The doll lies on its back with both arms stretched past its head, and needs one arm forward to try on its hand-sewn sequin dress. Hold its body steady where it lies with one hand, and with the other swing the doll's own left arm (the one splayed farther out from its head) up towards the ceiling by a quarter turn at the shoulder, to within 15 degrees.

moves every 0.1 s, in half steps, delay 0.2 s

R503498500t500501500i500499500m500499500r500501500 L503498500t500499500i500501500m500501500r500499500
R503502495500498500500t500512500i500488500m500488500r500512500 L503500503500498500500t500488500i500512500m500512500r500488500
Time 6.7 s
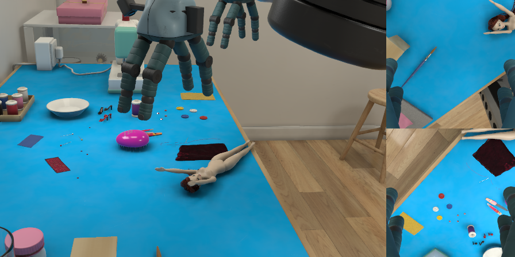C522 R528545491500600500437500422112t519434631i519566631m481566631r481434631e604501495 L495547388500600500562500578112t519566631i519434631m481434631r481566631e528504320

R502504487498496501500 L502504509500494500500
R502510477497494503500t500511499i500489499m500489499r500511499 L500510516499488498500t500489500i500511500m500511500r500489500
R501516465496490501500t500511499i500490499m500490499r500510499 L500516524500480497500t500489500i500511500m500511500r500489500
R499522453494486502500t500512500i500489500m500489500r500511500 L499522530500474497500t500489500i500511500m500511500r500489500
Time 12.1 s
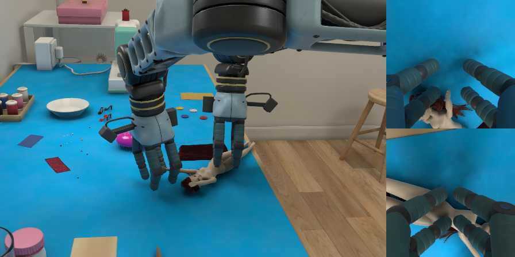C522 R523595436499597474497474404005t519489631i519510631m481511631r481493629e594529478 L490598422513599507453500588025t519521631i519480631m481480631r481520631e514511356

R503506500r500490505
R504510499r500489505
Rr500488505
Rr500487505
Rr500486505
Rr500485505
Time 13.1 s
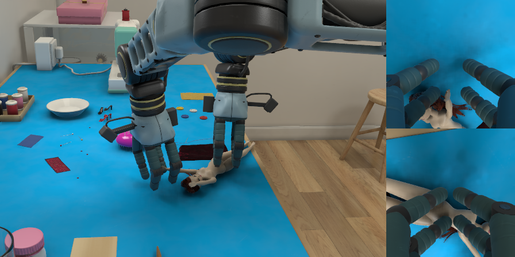C522 R523595436498597474497474403005t519489631i519510631m481511631r481494629e594529478 L490597422513599507453500588024t519520631i519480631m481480631r481520631e514511356

Rr500481506 Lt500495500i500505500m500505500r500495500
Rr500480506 Lt500495500i500505500m500505500r500495500
Rr500479506 Lt500495500i500505500m500505500r500495500
Rr500478507 Lt500495500i500505500m500505500r500495500
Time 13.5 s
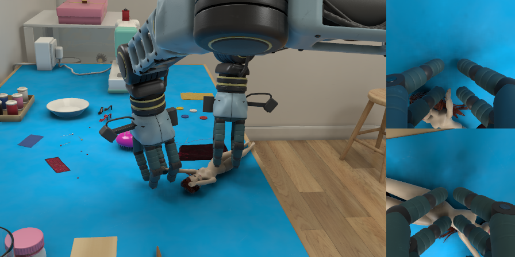C522 R523595436498597474497474404005t519489631i519510631m481511631r481493629e594529478 L490597422513599507453500588011t519514631i519486631m481486631r481514631e514511356

Rr500478507 Lt500495500i500505500m500505500r500495500
Rr500477507 Lt500495500i500505500m500505500r500495500
Rr500476507 Lt500498500i500503500m500503500r500497500
Lt500496498i500506498m500506498r500494498
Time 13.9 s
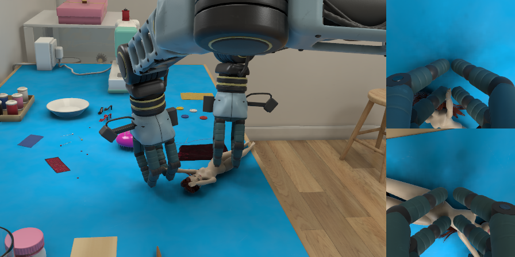C522 R523595436498597474497474404005t519489631i519510631m481511631r481493630e594529478 L490597422513599507453500588000t519507631i519492631m481492631r481508631e514511356

Rr500475507 L502494499503496500500t500492496i500512494m500512494r500488494
L504488499503492500500i500511495m500511495r500489495
Rr500474506 L506480500499486493500t500496499i500505498m500505498r500495498
Rr500473506 L507476505494482484500t500497499m500503499r500498499
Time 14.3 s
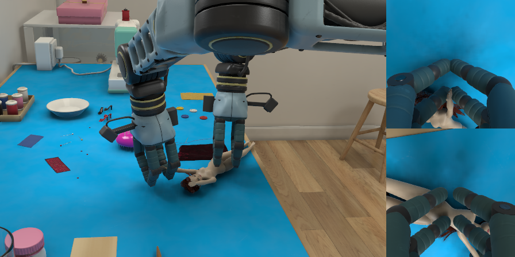C522 R523595436498597474497474404005t519489631i519510631m481511631r481492630e594529478 L490597422512599508452499588000t519505631i519494631m481496630r481504630e514511355

L508474509490478477500i500504498m500503498
Rr500472506 L510474512489474472500r500497498
L516474515487472469500t500497499
Rr500471506 L518474518487470469500m500502499r500498499
